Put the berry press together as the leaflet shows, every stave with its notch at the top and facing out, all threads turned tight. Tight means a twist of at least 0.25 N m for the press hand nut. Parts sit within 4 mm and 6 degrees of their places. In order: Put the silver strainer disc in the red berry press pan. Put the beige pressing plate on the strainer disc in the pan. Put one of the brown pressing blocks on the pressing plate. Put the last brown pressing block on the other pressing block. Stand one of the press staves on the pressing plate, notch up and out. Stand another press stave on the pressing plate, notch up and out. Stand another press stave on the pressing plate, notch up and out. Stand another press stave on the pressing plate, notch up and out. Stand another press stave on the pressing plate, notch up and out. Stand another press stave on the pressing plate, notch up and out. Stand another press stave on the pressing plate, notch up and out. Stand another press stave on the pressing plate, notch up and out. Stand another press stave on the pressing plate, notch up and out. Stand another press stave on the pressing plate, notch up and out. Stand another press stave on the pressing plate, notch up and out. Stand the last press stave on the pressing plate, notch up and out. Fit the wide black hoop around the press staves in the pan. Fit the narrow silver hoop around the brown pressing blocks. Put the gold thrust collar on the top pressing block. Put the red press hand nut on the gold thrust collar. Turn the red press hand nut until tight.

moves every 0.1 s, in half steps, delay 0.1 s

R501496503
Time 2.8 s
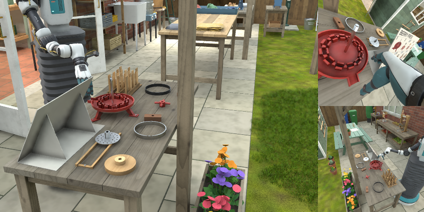C524 R402653654500600500543500410096t515488623i521606624m504606625r487607622l472604602e333607732

R498486499498502499500
R493472493497506498500
R486452485495512497500
R480434479493518495500
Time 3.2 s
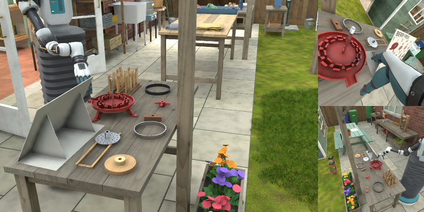C524 R401648652502600499539498408096t515488623i521606624m504606625r487607622l472604602e332607732

R477422477489520495500
R474418477490522493500
R472418481490522493500
R470418484491522492500
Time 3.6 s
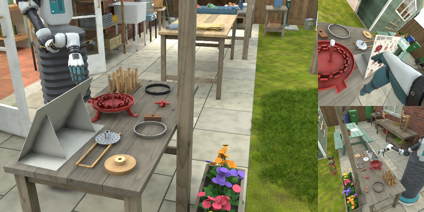C524 R396632647506599491524490404096t515488623i521606624m504606625r487607622l472604602e332607732

R474432489493518493500
R478448493493514495500
R488468497497510498500
hold
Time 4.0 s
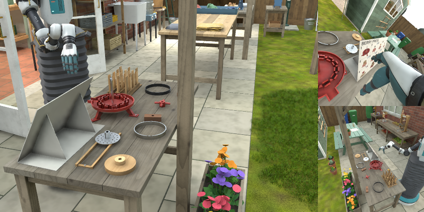C524 R391621645509599486513485402096t515488623i521606624m504606625r487607622l472604602e332607732

hold
R502496504
hold
R501496503
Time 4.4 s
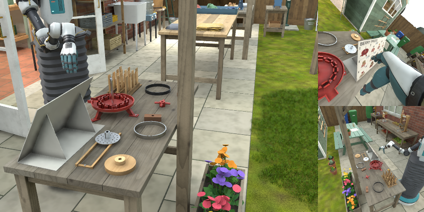C524 R391621645509599486513485402096t515488623i521606624m504606625r487607622l472604602e333607732

R500496500498500499500
R498496496496502499500
R494496491496506499500
R491494484493510500500
R486492478489512498500
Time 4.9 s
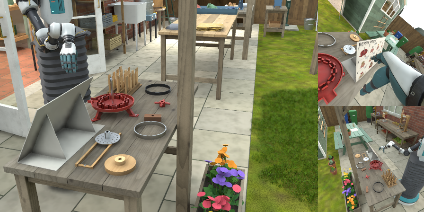C524 R390621643509598484510483402096t515488623i521606624m504606625r487607622l472604602e332607731

R482490473487514498500
R477486467483518496500
R476482461481520496500
R473480457477520494500
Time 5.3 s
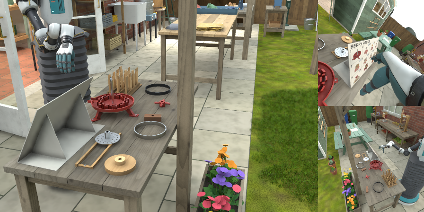C524 R386619635509596473498473404096t515488623i521606624m504606625r487607622l472604602e331607730

R470476455475520495500
R465470452471522492500
R462464450468522493500
R462460450464520492500
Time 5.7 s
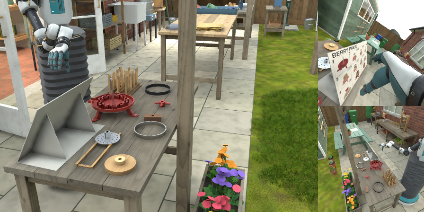C524 R379614624508588454482456412096t515488623i521606624m504606625r487607622l472604602e329607729

R462456450461516493500
R462450452460514492500
R463444455457512492500
R467438460455506491500
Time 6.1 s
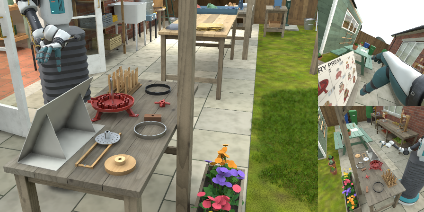C524 R371604612506572431470435430096t515488623i521606624m504606625r487607622l472604602e327607727

R470434462454502493500
R474434467454496493500
R480434472455492496500
R488438479458486498500
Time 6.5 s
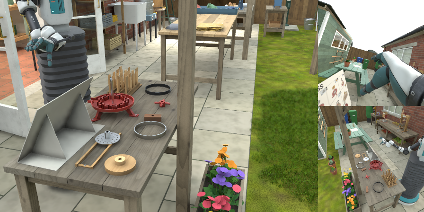C524 R365590603510545412466418454096t515488623i521606624m504606625r487607622l472604602e324607724

R496440485458480501500
R502446489464474502500
R507454493469470506500
R514466497477466509500
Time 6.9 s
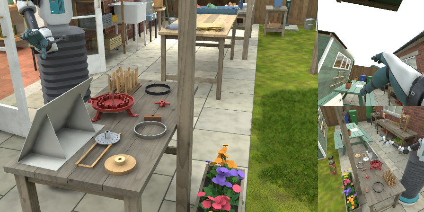C524 R365578599525520405472408473096t515488623i521606624m504606625r487607622l472604602e320606721

R517478500484464513500
R519492501491462516500
R522508500502462518500e481494485
R520520499512462518500e487492484
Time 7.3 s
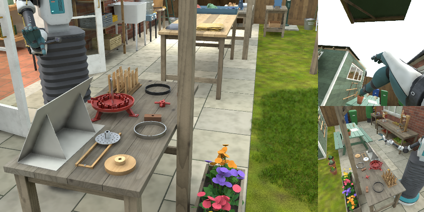C524 R369575599547516413489403476096t515488623i521606624m504606625r487607622l472604602e316605718

R517528497521466515500
R511532495531470512500
R506532492536476508500
R497536491542482507500
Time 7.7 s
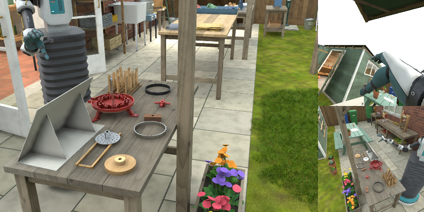C524 R373583598564535431506409459096t515488623i521606624m504606625r487607622l472604602e314603714

R491538489544488506500
R484540489548494504500
R472542488551502503500
R463540487553508505500
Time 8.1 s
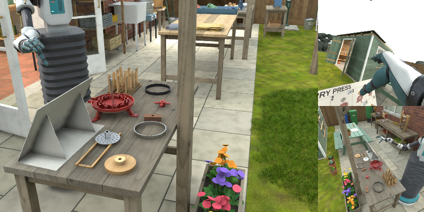C524 R370593595566557452513428432096t515488623i521606624m504606625r487607622l472604602e313599710

R457536488551514503500
R449534489551522503500
R442532489549530502500
R435526489547536503500
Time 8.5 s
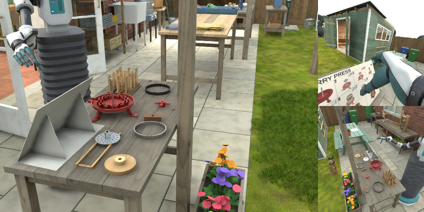C524 R360602593560574469505458409096t515488623i521606624m504606625r487607622l472604602e312595706

R431524491543540501500
R430516493539544500500
R426512495536546500500
R423506498530550502500
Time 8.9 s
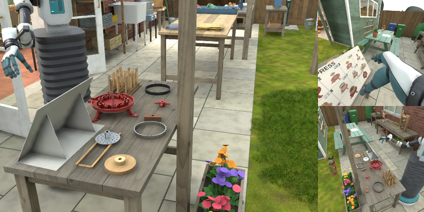C524 R344608591551582477476487404096t515488623i521606624m504606625r487607622l472604602e310592702

R422502500526552501500
R423498503523554501500
R425492504518554502500
R425490507515554503500
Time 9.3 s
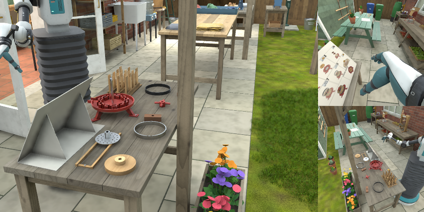C524 R327609590542587475442504419096t515488623i521606624m504606625r487607622l472604602e309588700

R428486509511552502500
R430482513508550503500
R434482515504550505500
R441478515502548504500
